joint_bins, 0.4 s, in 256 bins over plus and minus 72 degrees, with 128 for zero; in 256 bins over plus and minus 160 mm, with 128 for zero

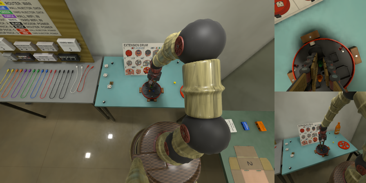R joints -3 9 38 103 0 29 29, 502 26 45, 0 0 -100, -43 -90 0, 14. Torso joints 76. Base. Camera 40 187 860, 45 -4 -89, -8 -100 0

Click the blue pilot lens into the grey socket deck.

129 125 126 129 128 132 127 26 128 128 128 128
